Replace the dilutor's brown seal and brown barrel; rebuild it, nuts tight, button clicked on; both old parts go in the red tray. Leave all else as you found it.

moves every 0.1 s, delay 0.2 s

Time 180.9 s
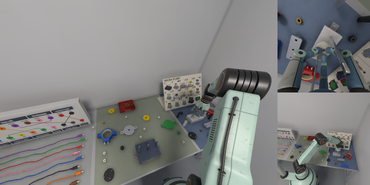C540 R622656367501600500469500595016t500484646i513508646m487508646e582543308

R500501500
R500503500
R500505500
R500506500
R500507500
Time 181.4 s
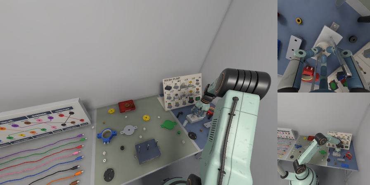C540 R622657367501600500469500595018t500483647i515508647m486508646e582543309

R500509500
R500511500
R500512500
R500513500
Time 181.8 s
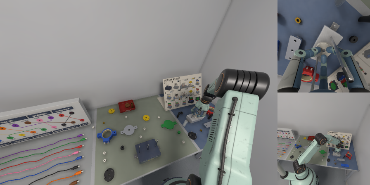C540 R622658367501600500469500595017t500484646i514508646m486508646e583544310

R500501501t500499501
Ri501500501
hold
R500501499
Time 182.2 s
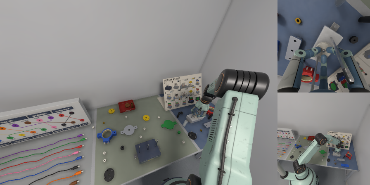C540 R622657367500600500469500595018t500483647i515508646m485508646e582544309

hold
Rt500499500
R500498500t500492500i507504500m493504500
R500486499t500477499i520511500m481511500
R500472500t500476500i521512500m479512500
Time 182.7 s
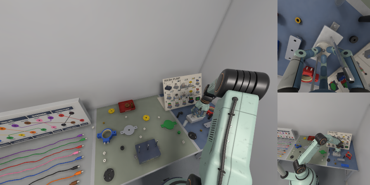C540 R622657367500600500469500595018t500483647i515509647m485508646e582544309

R500460500t500484500i515509500m485509500
R500454500m493504500
R500453500i502501500
R502458499
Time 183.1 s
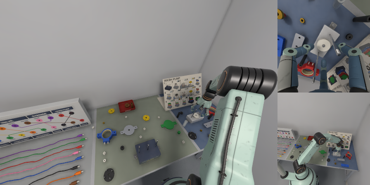C540 R622647367501600500469500595062t500460647i533519647m467519647e580539306

R508471496
R515485491
R526502483
R535515477
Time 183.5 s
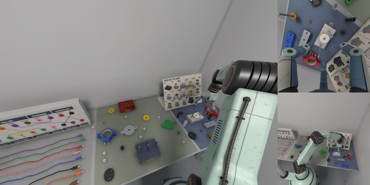C540 R623629366501600500469500595065t500459647i535520647m465520647e578533300

R538524475
R538527475
R537529476
R536531476500501500500
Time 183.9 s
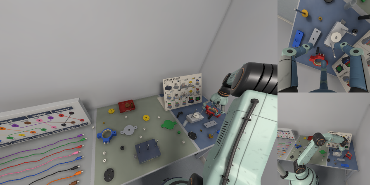C540 R637634357500600500469500595065t500459647i535520647m465520647e585535298

R536533476
R534533477500500500500
R532534478
R528533482
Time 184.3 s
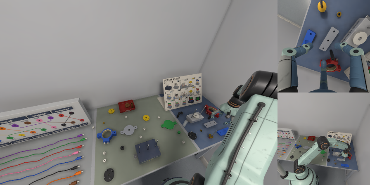C540 R653647347500600500470500595065t500459647i535520647m465520647e596541298

R519528488
R510521493
R503510498
hold
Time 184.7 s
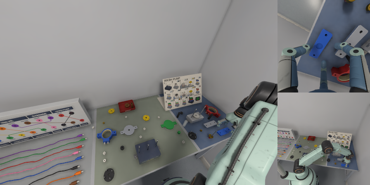C540 R665661339499600500469500595065t500459647i535520647m465520647e606550298

hold
R500500500
R500501500t500507500i494496500m506496500
R500506499t500502500i497499500m502499500
